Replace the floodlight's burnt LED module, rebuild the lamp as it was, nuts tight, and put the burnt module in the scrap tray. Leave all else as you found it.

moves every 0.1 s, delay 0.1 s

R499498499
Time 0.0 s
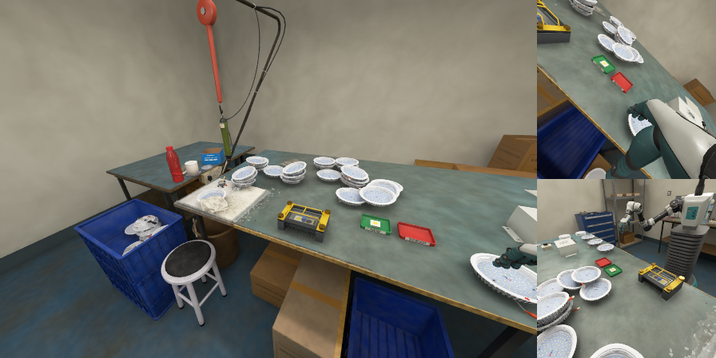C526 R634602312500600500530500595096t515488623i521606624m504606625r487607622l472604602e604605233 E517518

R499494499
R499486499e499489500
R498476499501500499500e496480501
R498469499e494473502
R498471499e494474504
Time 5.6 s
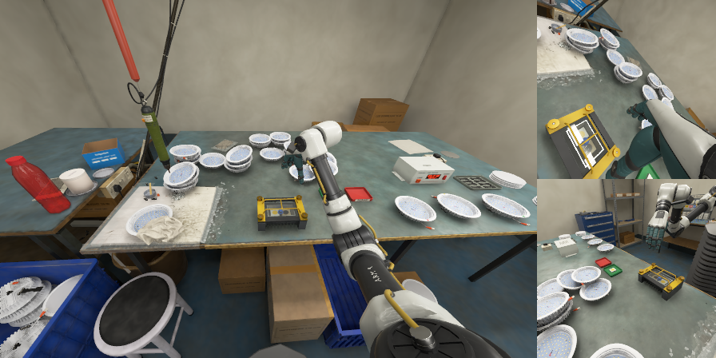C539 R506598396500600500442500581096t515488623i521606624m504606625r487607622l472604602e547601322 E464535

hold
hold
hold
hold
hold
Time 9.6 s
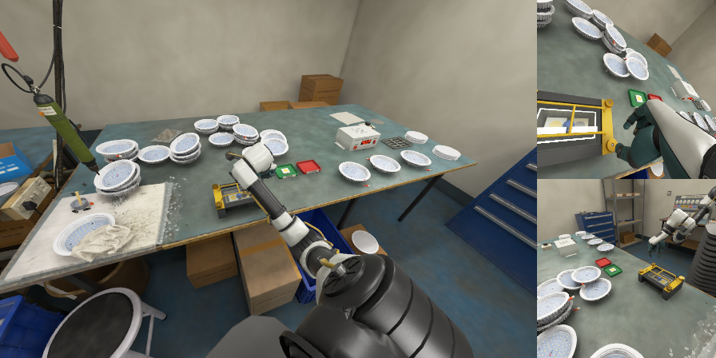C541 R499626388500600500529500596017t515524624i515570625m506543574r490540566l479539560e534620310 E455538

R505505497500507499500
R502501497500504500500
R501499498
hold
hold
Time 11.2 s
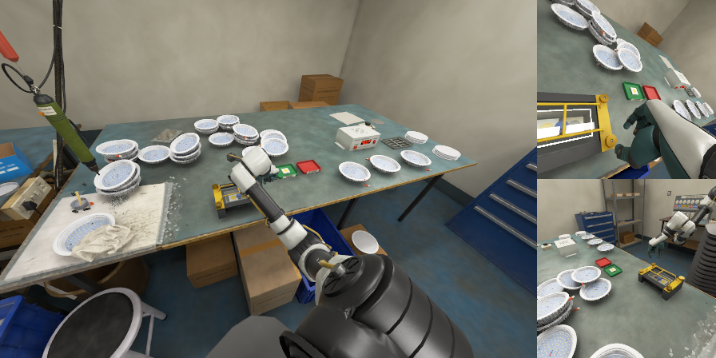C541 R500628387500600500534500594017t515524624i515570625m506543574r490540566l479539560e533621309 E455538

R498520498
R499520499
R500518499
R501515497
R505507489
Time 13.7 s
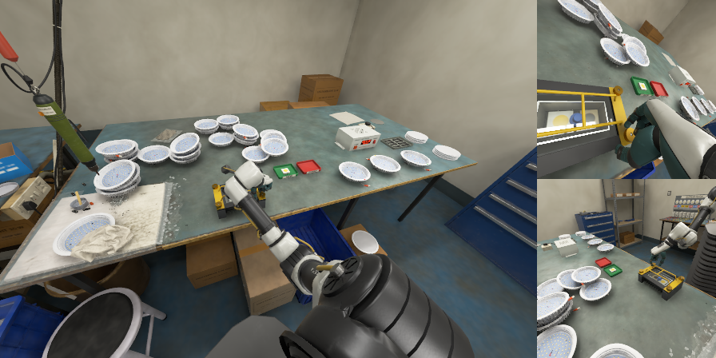C541 R495639388500600500535500594018t515524624i515570626m506543574r490540566l479539560e528624306 E455538

R536498494i500501500
R525498476
R504499471t493507499
R476499485
R462499504t500501500
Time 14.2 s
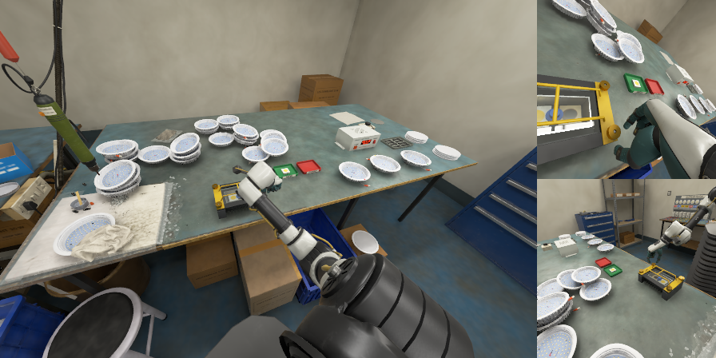C541 R501639383500600501535499594019t515524624i515572626m506543574r490540566l479539560e536626302 E455538

R472498522
R496499526i501491499
R525498513i500497499
R538498493i500499500
R525498475
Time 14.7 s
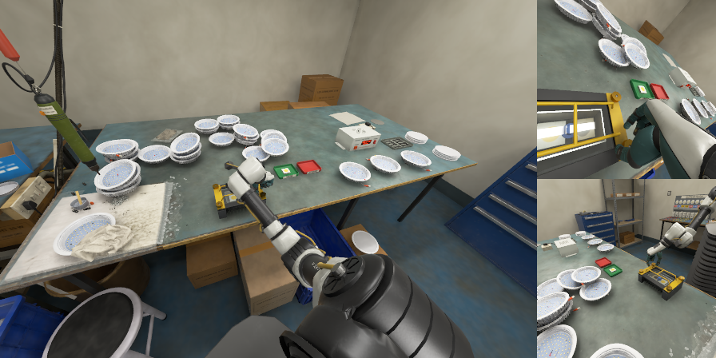C541 R500639390500600500535500594020t521521625i515569625m506543574r490540566l479539560e538623306 E455538

R504498471t492507499
R476499485
R462499505t499501500
R472498521
R495499524i502491499
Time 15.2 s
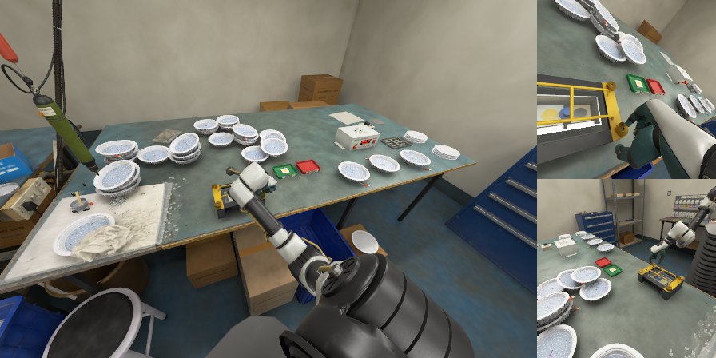C541 R494639387500600500535500594019t515524624i515572626m506543574r490540566l479539560e527625304 E455538

R524498512i500498499
R538498494
R526497477i500501500
R505498473
R476498487
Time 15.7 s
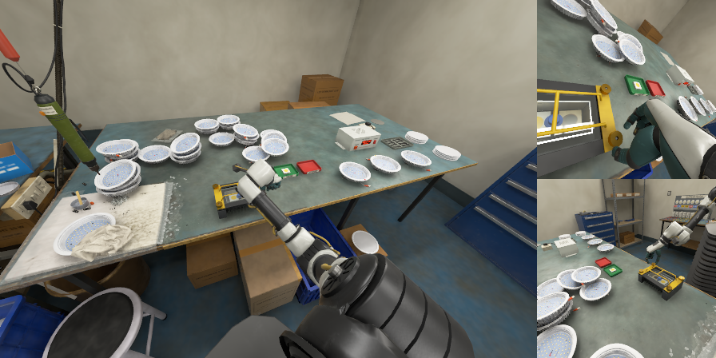C541 R503639384500600501535499594019t515523624i515570625m506543574r490540566l479539560e540624303 E455538

R462499505t500501500
R473498520i500498500
R495499523i501492500
R524498512i500497500
R538498493i500499500
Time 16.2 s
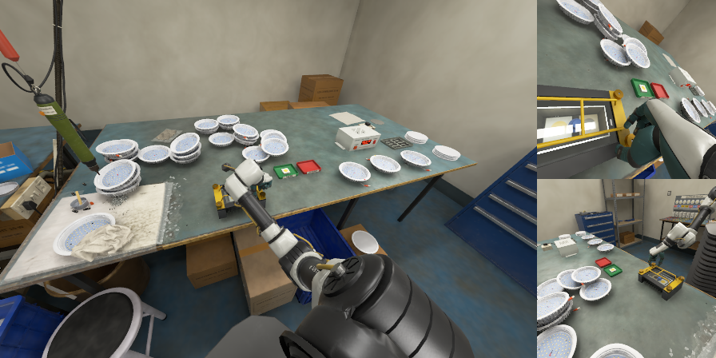C541 R497639391500600500535500594018t515524624i515570626m506543574r490540566l479539560e532623306 E455538

R526497477
R504498473t493506499
R476499487t498503499
R463499505t500501500
R472498521
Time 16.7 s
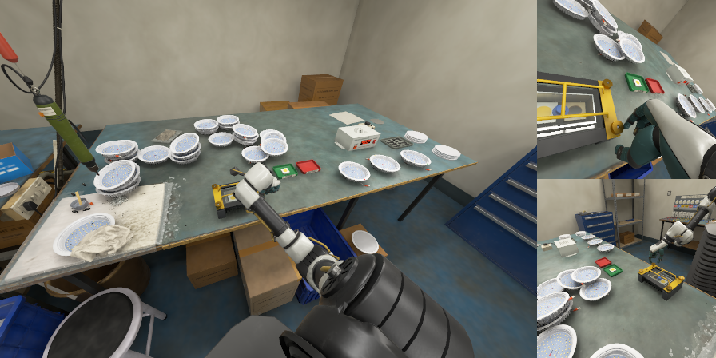C541 R499639384500600501536499593020t514524624i514575626m506543574r490540566l479539560e530626303 E455538

R495499523i501492499
R524498512i500498500
R538498493
R526497477
R504498473t493506499
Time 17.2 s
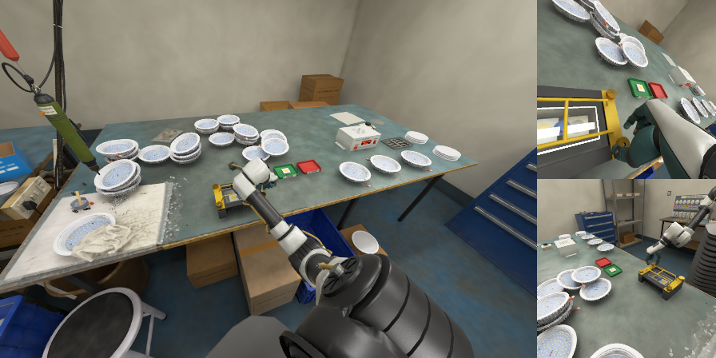C541 R504639388500600500535500594023t519518625i515570626m506543574r490540566l479539560e542623305 E455538

R476499487
R462499505
R473498520
R495499523i502492499
R525498512i500498499
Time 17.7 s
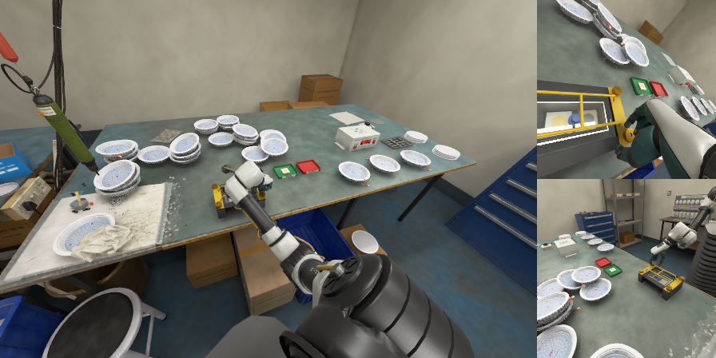C541 R495639388500600500535500594018t515524624i515571626m506543574r490540566l479539560e528624305 E455538

R538497493
R525497477t499500500
R503498474t494507499
R476499487
R463499504t500501500
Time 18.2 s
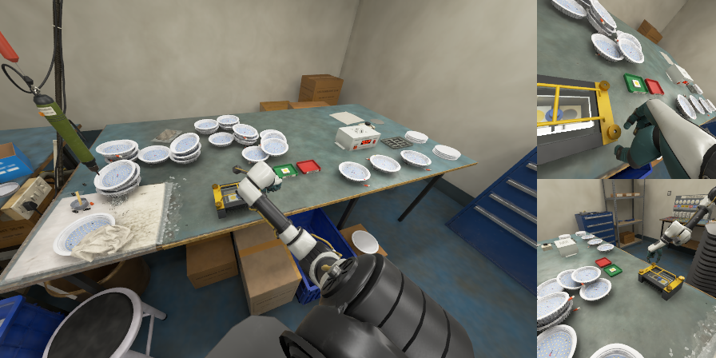C541 R502639383500600501535500594018t515523624i515569625m506543574r490540566l479539560e536625302 E455538

R473498520
R495499524i502492500
R524498512i500497500
R538498495i500499500
R530498489
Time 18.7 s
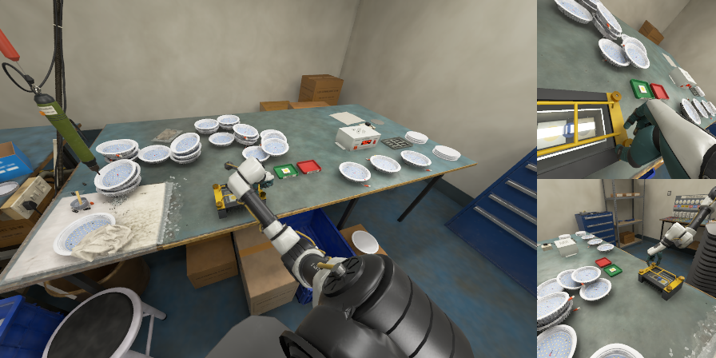C541 R500639390500600500535500594020t520521625i515569625m506543574r490540566l479539560e538623306 E455538

R515498494t493507499
hold
Rt500501500
hold
hold
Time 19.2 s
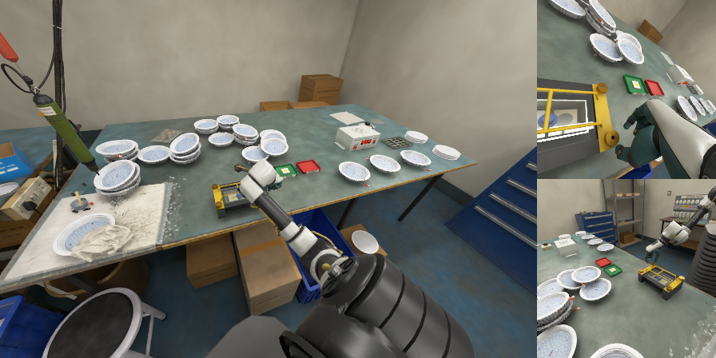C541 R505639388500600500535500594018t515524625i515569625m506543574r490540566l479539560e542622306 E455538

R496498486
R490498477
R475498486
R464498505
R473498521i501498500
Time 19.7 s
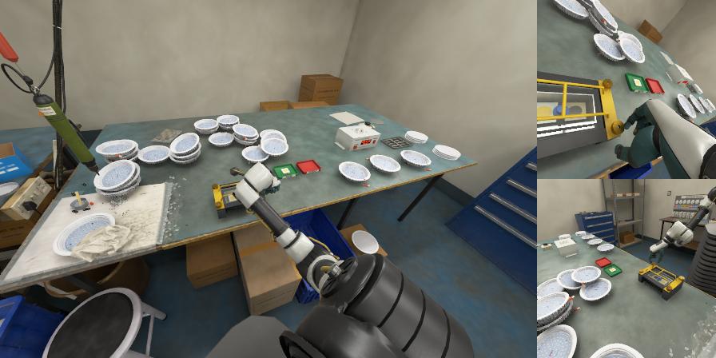C541 R497639385500600501535499593021t515524625i514577626m506543574r490540566l479539560e530626303 E455538

R495499524i502492500
R524498512
R538498493i500499500
R526498477
R504498474t493506499
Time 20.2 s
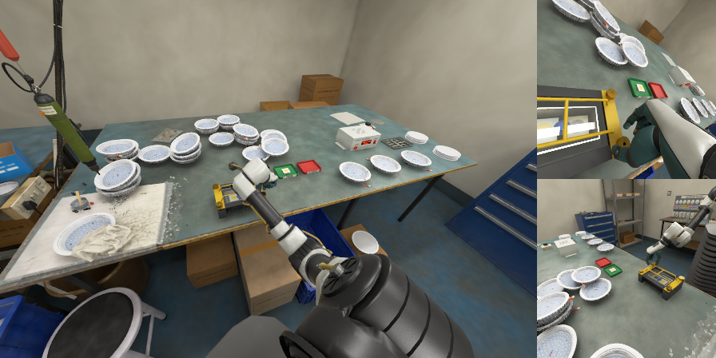C541 R504639388500600500535500594023t519519625i516569626m506543574r490540566l479539560e542623305 E455538

R476498487t498503499
R462498505
R472498520
R495499523i501493499
R525498512
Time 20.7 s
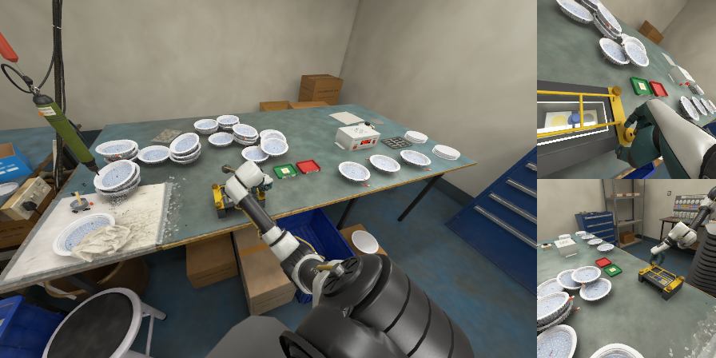C541 R495639388500600500535500594018t515524624i515570626m506543574r490540566l479539560e528624305 E455538

R538498493
R525498477t499500500
R504498474t493507499
R476499487t498503500
R463499505t500501500
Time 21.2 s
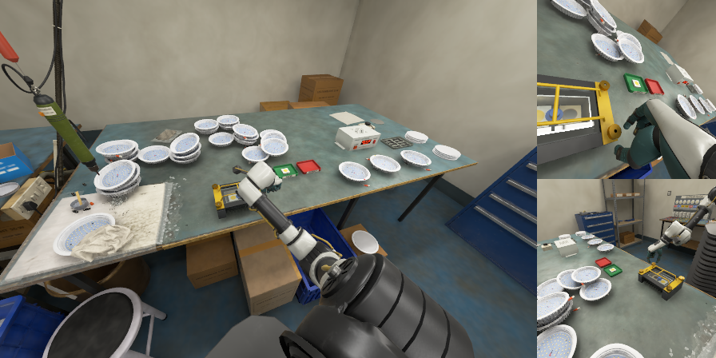C541 R502639383500600501535499594018t515524624i515569625m506543574r490540566l479539560e536625302 E455538

R473498520i501499500
R495499524i502493499
R524498512i500498500
R538498493
R526498477
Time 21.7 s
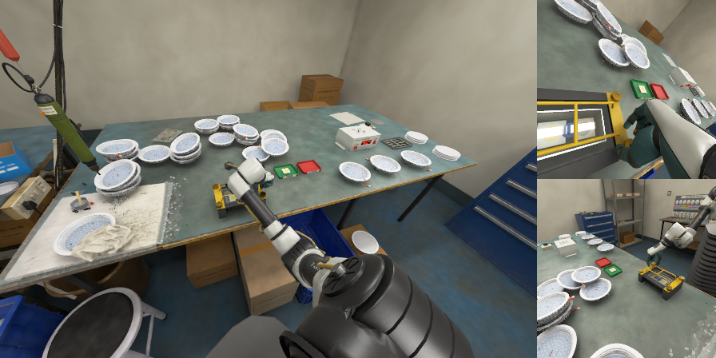C541 R502639389500600500535500594024t522518625i515570626m506543574r490540566l479539560e538623306 E455538

R505498474t492506499
R476498487
R462499505t500501500
R473498519
R496499522
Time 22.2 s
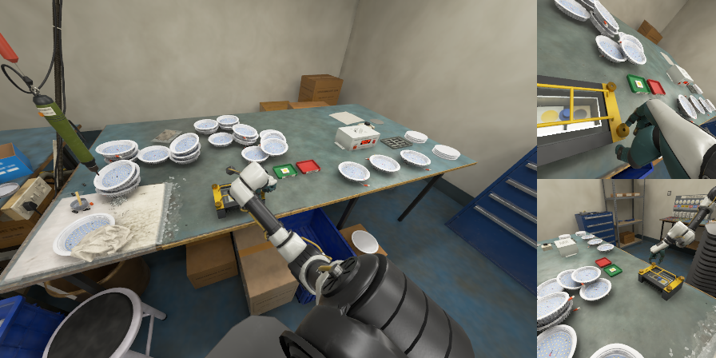C541 R494639387500600500535500594019t515524624i515571626m506543574r490540566l479539560e527625304 E455538

R524498510
R537498492
R526497478
R505498476t493506499
R476499488t498503500
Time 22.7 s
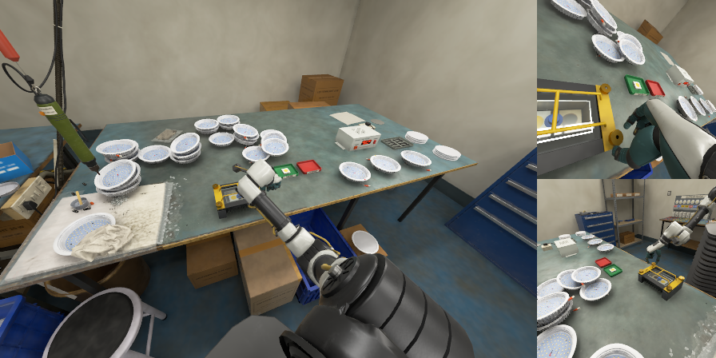C541 R504638385500600501535499594018t515523624i515570626m506543574r490540566l479539560e540624304 E455538

R462499505t500501500
R473498519t501500500
R495499522i502493499
R524498510i500498500
R538497493
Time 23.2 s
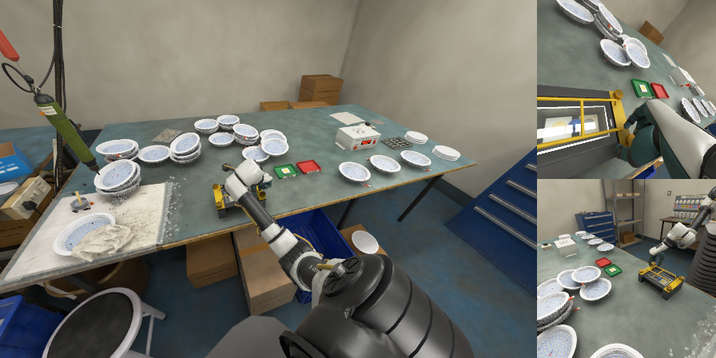C541 R498639390500600500535500594018t516524624i515570625m506543574r490540566l479539560e532623306 E455538

R526497477
R505498475t494506499
R476499488
R462499505
R473498519
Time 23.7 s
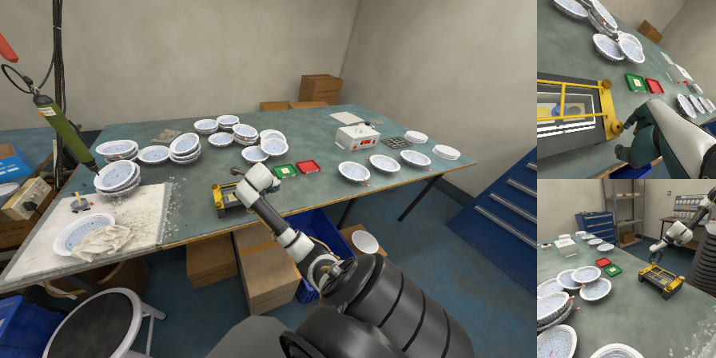C541 R499638384500600501535499594020t515524624i514575626m506543574r490540566l479539560e530625303 E455538

R497499522i501494499
R525498510
R536498494i500500499
R518497487
R493496491t498503499i500494500
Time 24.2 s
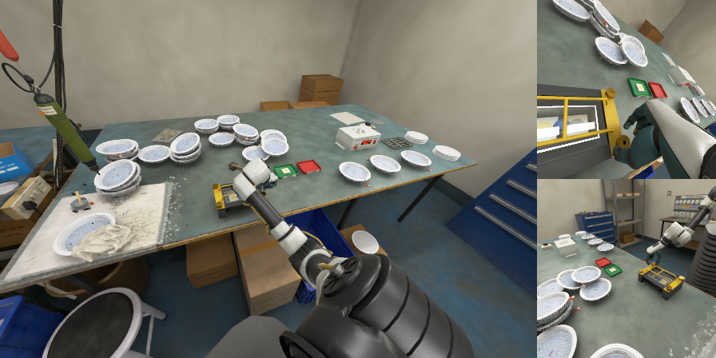C541 R504639388500600500535500594021t515520625i515569625m506543574r490540566l479539560e540623305 E455538

R483497495t500502500i500498500
R490498497t501507499i501493499m500500498r500500499l500500498
Rt500511500i500496500m500500501r500499500l500499500
Rt500503500i500499500m500500501
Rt500504499i500494498m500500499r500500499l501500500
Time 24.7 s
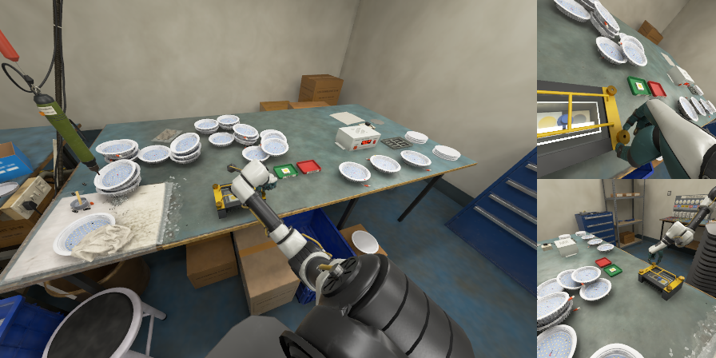C541 R500638387500600500535500594012t515528624i515566625m506543574r490540566l479539559e534624304 E455538

Rt501510497i502487496m500500497r500500497l501500497
Rt501513496i502484495
Ri502486496m500500497r500500497l501500497
R500496499t501515496i502484496m500500497r500500497l501500497
R500494499m500500497r500500497
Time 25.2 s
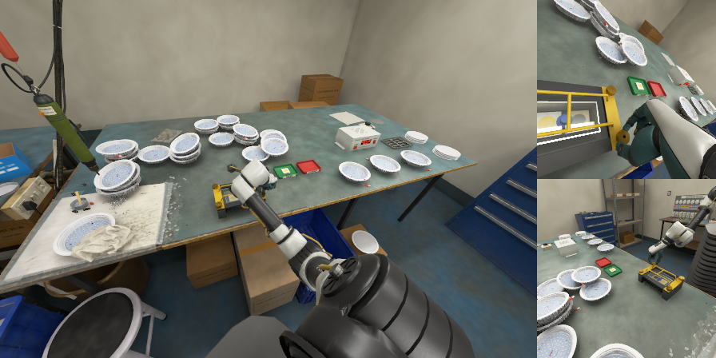C541 R500638387500600500535500594010t515528624i515564625m507544571r490540562l479539556e534624304 E455538

Ri503484495m500500497r500500497l500500498
hold
Rm500500497r500501497l500501498
hold
Rm500500497
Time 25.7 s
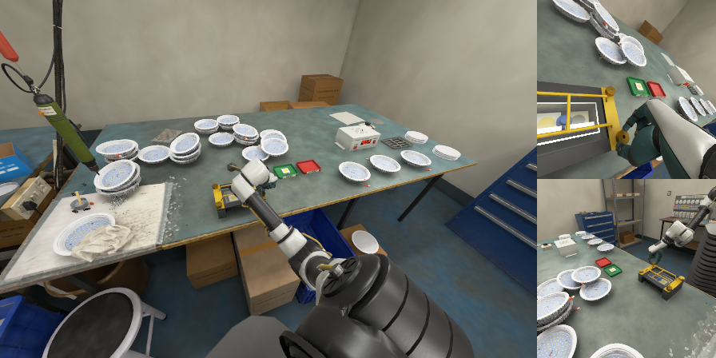C541 R500637387500600500535500594011t515528624i516563625m507544566r491540558l479539553e534624305 E455538

Rr499501499l500501499
hold
R500492499m500501499r499501499
R502482499
R510476503m500501499r500502499l500501499
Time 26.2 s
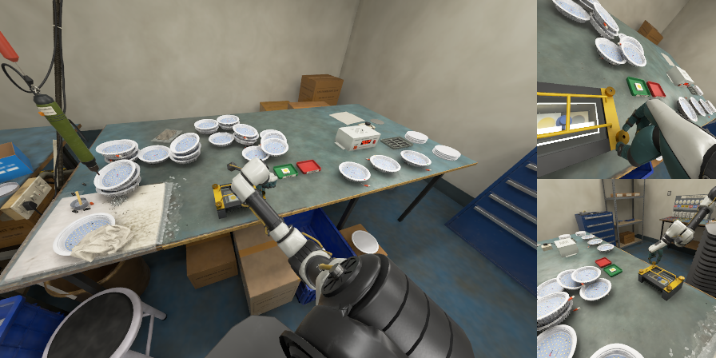C541 R500633387500600500535500594011t515528624i516563625m507544563r490541557l479541552e534623306 E455538

R523478508
R536487514500503500500
R545498518500508500500
R548507519500512500500
R548512519500512500500
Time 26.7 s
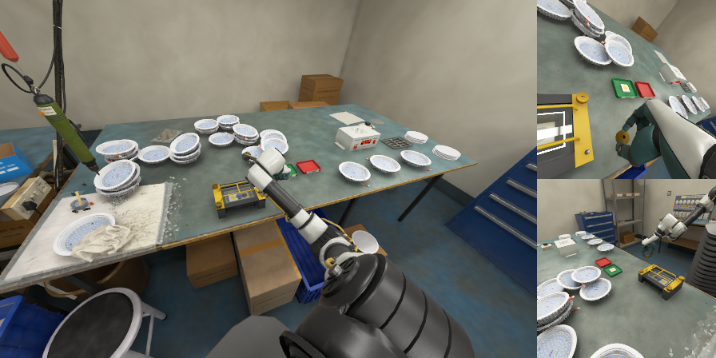C541 R517631395500600500544500590011t515528624i516563625m507545563r490543556l478542551e553613313 E455538

R546514518500510500500
R546515518500509500500
R546516518500510500500
R546518518501511500500
R544522518501511500500
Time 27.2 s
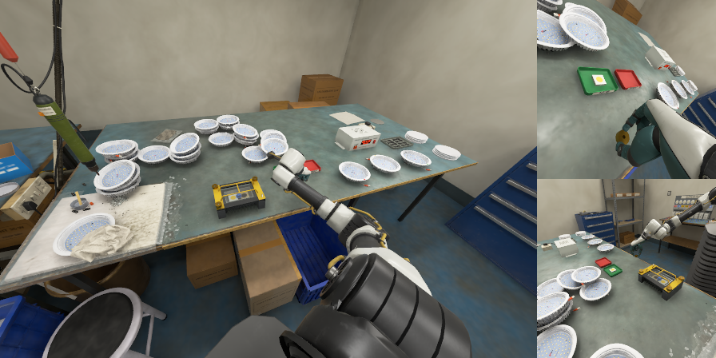C541 R541640404500600500559501581011t515528624i516563625m507545563r490543556l478542551e569602315 E455538

R541525517501507500500
R534527513500504500500
R524526508
R512521504
R504513501
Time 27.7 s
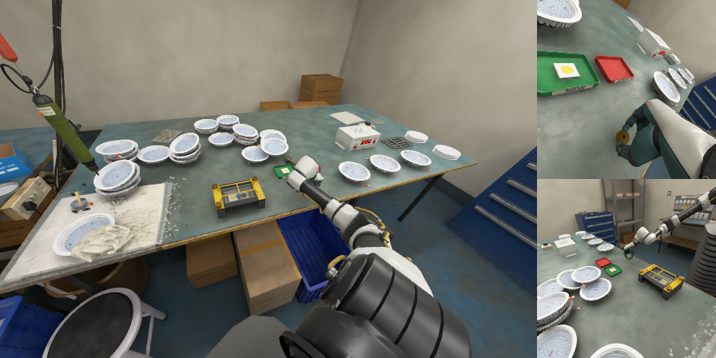C541 R556654410499600499565501576011t515528624i516563625m507545563r490543556l478542551e568603314 E455538

R500505500501500499500t501508498i501492498
Rt500501500i500499500
R500499498t500498500i500502500
Rt500496500i500504500
Rt500496500i500504500
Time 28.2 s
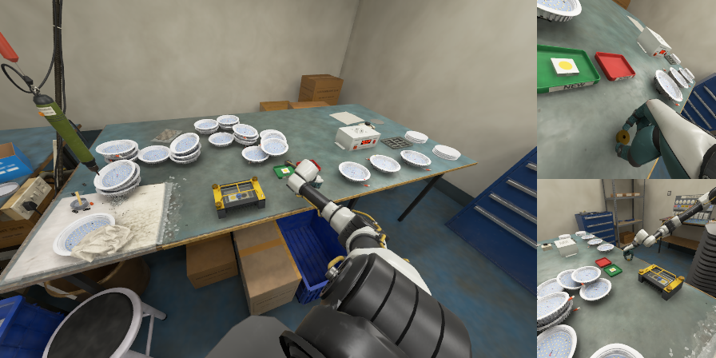C541 R556656411500600500565500576016t515524624i516567625m507545563r490543556l478542551e567605314 E455538

hold
Ri500503500m500499505r500498503l500499501
Ri499503500m500499506r500498506l501498505
Rm500500506r500499504l500499504
Rm500500506r500500503l500499503
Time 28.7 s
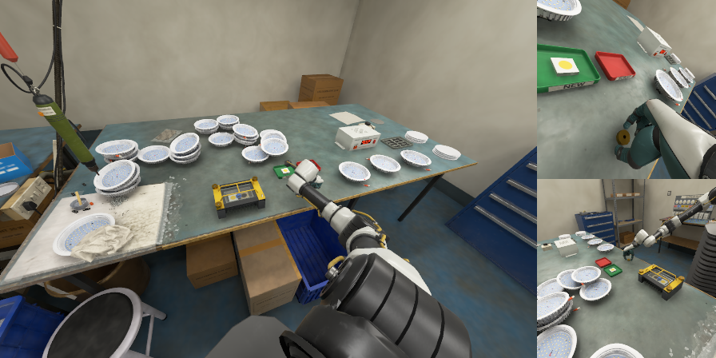C541 R556656411500600500565500576020t515522624i515571625m507544568r490541561l479540554e567605314 E455538

Rm499500505r500500502l500500502
Rm500499504
Rm500500502r500500502
R499496499m500500501r500500502l500500502
R498485499r500500502
R494472498r500500502
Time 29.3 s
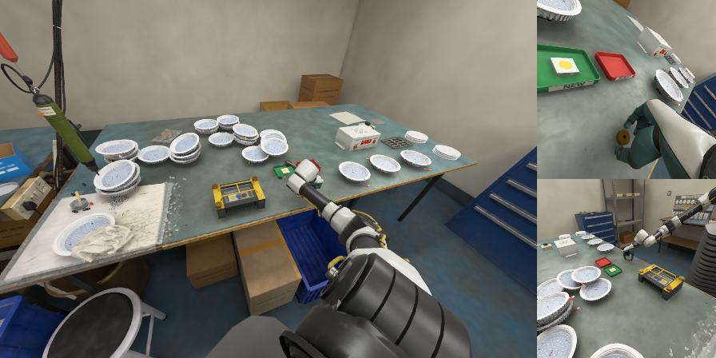C541 R556655411500600500565500576020t515522624i515571625m506543574r490541564l478540557e567604314 E455538

R484462496l501500501
R471460494500499500500t500501500i500499500r500499502l501499502
R459463493500497500500t501506499i501494499r500499500l501499501
R452472492500494500500t500501500i500499500r500500501
R447480491499492500500t500506499i500494499m500500499r500500499
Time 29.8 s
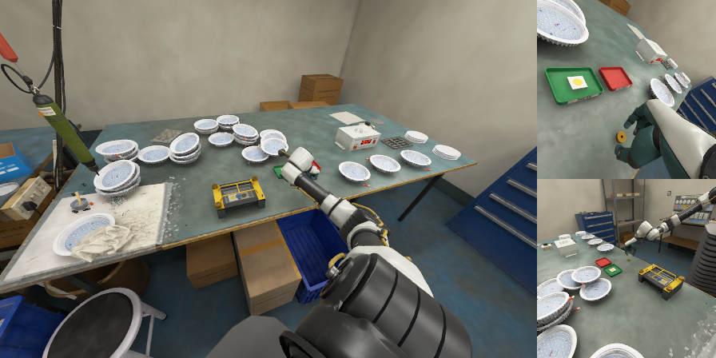C541 R543638409500600500563500578016t515525624i516569625m506543574r490540566l479539559e563604317 E455538

R446485491499492500500t499498501i499502501m500500501r500500501
R446487491500493500500t500498500
R445489490500493500500m500500501
R445490490500493500500
R445490490500494500500
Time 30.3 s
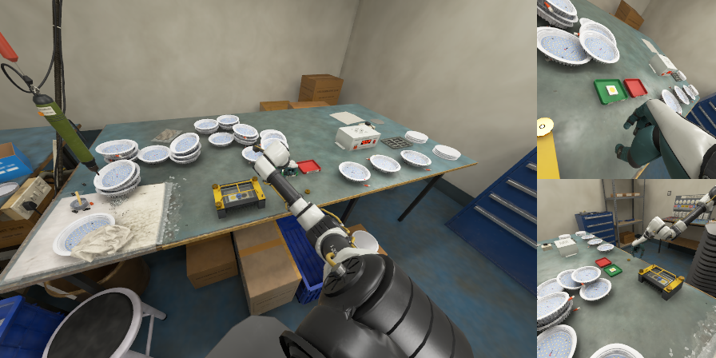C541 R514631405500600500551500586018t515524624i515570626m506543574r490540567l479539559e538613317 E455538

R446490491500494500500
R445490491500494500500
R446491491500494500500
R446490490501494501500
R445490490501493501500
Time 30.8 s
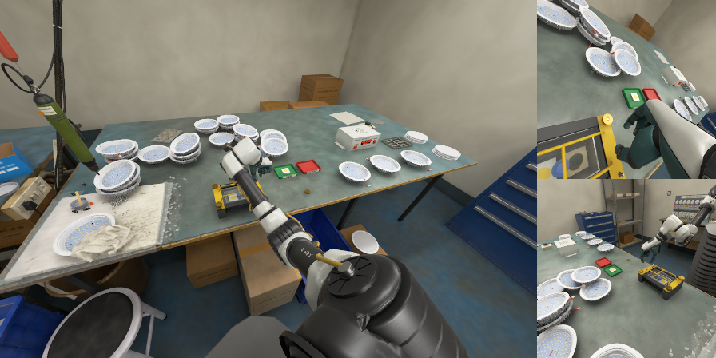C541 R486627401500600500542500591018t515524624i515570626m506543574r490540567l479539559e511614315 E455538

R445490490500493500500
R445491491500492500500
R446493491500492500500
R446497490500492500500
R448502491500494501500
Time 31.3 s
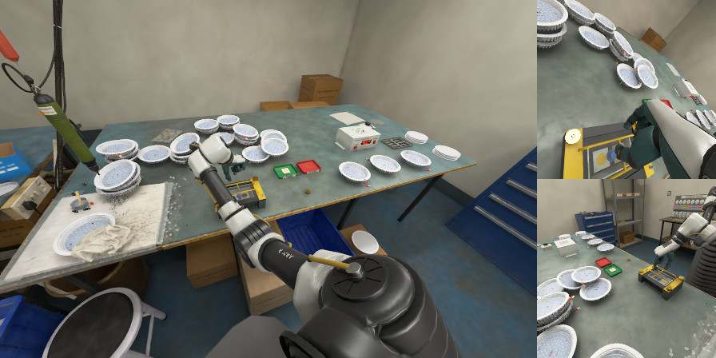C541 R459625397501600500530500596018t515524624i515570626m506543574r490540567l479539559e491607310 E455538

R457510492
R471515494
R486514496501500500500
R495509498
hold
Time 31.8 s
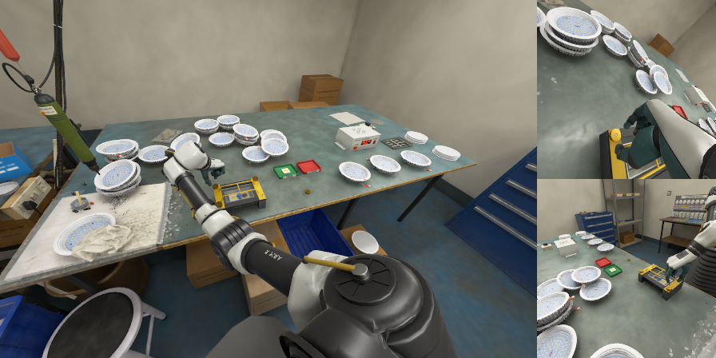C541 R446630395500600500527500596018t515524624i515570626m506543574r490540567l479539559e483604307 E455538

hold
hold
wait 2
R502505505
R504512510500499500500
R504517508
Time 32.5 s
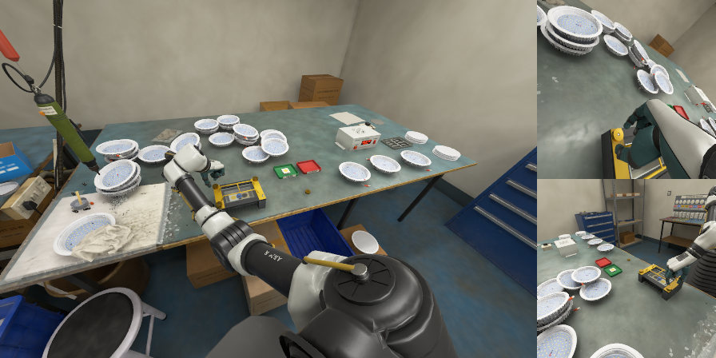C541 R446633396500600500527500596018t515524624i515570626m506543574r490540567l479539559e484604308 E455538

R502516501
R506511489
R509503481
R502499488
R489498500i501497499
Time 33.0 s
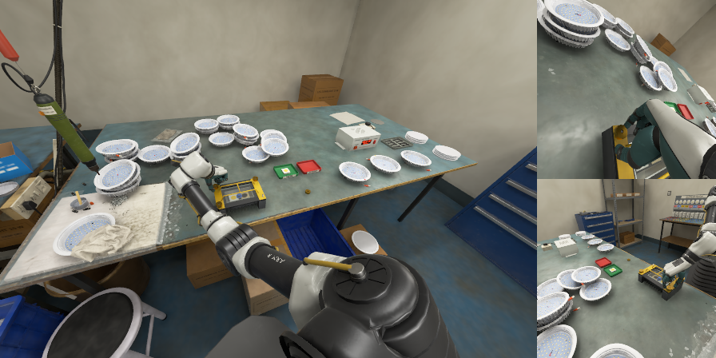C541 R449639394500600500526500597019t515524624i514573626m506543574r490540567l479539559e487609305 E455538

R480498504i501495499
R477498503
R487498512i502492499
R501497523i501493498
R514496517i500499500
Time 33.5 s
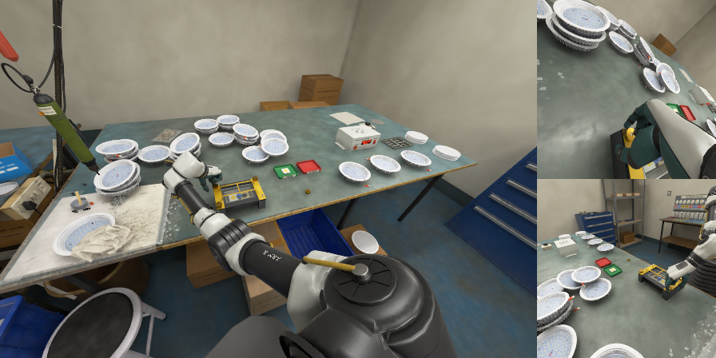C541 R442639398501600500526500597017t515523624i516569625m506543574r490540567l479539559e482600310 E455538

R518497501i499502500
R521499493
R522499493t495502500
R513499485t493505500
R500499476t494507500
